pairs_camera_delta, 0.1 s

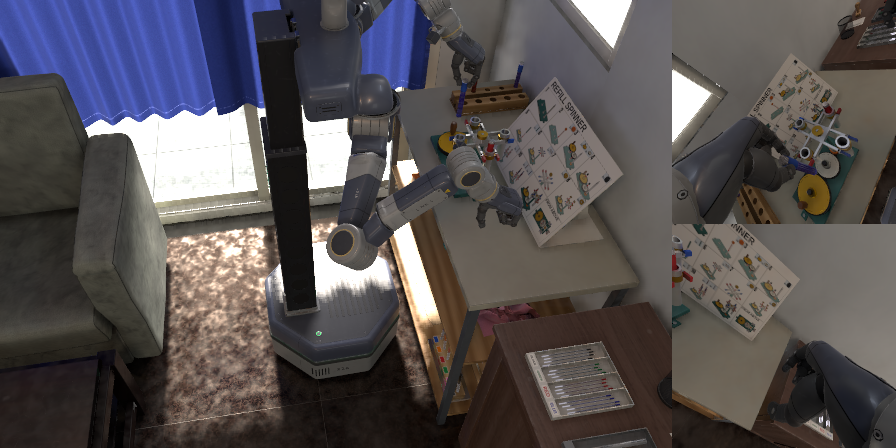R 379 -6 1364, 1 66 75, 99 -14 10, 33, tips 15 14 124, 15 79 125, 7 44 74, -10 40 66, -22 40 60. L 356 -391 1588, 2 66 75, -93 -25 25, 4, tips 15 -34 124, 16 -60 125, 6 -45 63, -10 -42 56, -22 -42 51. Base. Camera 2069, -2 -66 -75

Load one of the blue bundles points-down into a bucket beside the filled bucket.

R: position x=+0 y=+0 z=+0 thumb thumb_x=+0 thumb_y=+0 thumb_z=+0 index index_x=+0 index_y=-1 index_z=+0 middle middle_x=+0 middle_y=+0 middle_z=+0 ring ring_x=+0 ring_y=+0 ring_z=-1 little little_x=+0 little_y=+0 little_z=+0 | L: position x=-5 y=+27 z=-44 rotation rx=+0.2 ry=+0.6 rz=+0.1 grip=-4 thumb thumb_x=+1 thumb_y=-12 thumb_z=-4 index index_x=+1 index_y=+10 index_z=-3 middle middle_x=+0 middle_y=+0 middle_z=+0 ring ring_x=+0 ring_y=+0 ring_z=+0 little little_x=+1 little_y=+1 little_z=+1 | base forward=+0 left=+0 turn_left=+0.0
